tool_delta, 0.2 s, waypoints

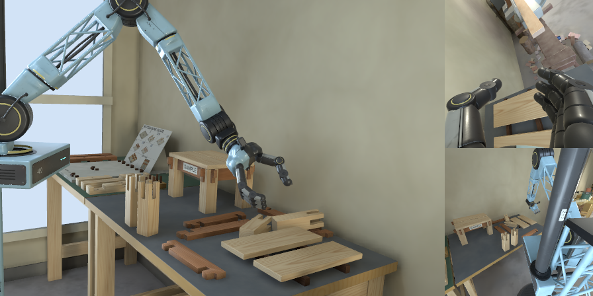R 159 287 1183, 62 56 -55, -77 58 -26, 69, tips 0 -47 176, 30 45 178, 0 45 178, -30 46 178. Base. Camera 565, 1 15 99, 100 -5 0

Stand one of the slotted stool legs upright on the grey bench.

R477490482499515523501t500500500i500501500m500501500r500500500 B500500500
